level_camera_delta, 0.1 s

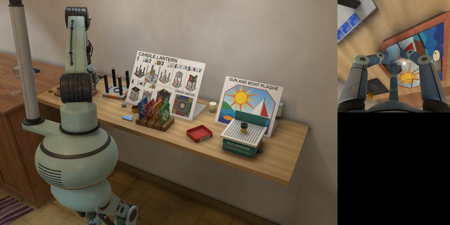R -489 806 1693, 0 100 0, -99 0 -13, 32, tips 0 -22 146, 22 12 147, -22 12 147. Base. Camera 848, -1 51 86, 100 2 0

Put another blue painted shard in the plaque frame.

R500500499500500500485t500503498i493497497m506497497
